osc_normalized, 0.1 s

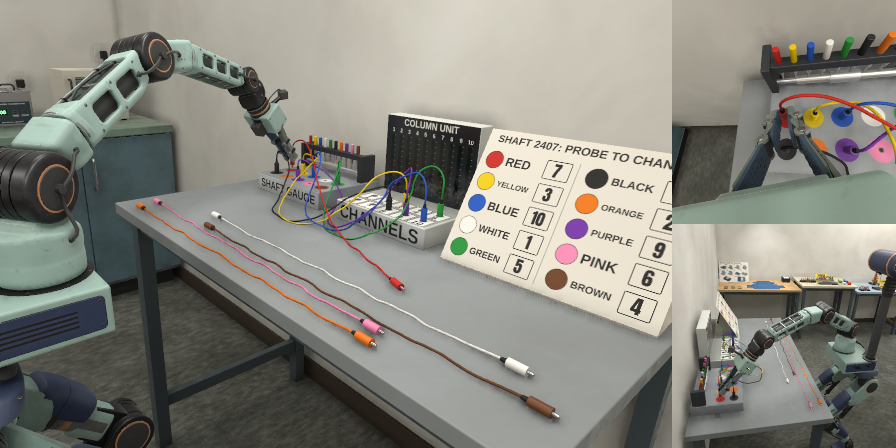R 781 362 102, 63 13 -77, 21 -98 1, 13. Base. Camera -111 -848 402, 63 70 -33, 75 -66 3

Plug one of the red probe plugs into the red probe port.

[0.000, 0.000, -0.011, 0.000, 0.000, 0.000, 1.00, 0.000, 0.000, 0.000]
